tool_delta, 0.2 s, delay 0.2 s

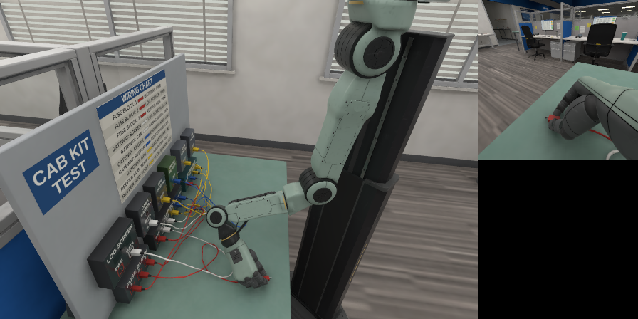R 111 798 526, 57 82 6, 11 0 -99, 1, tips 21 39 149, 22 67 150, 8 52 82, -13 48 73. Base. Camera 816, 2 53 85, 100 -4 0

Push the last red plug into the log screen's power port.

R508503483499500501499t503535485i507466483m500500495r500502495
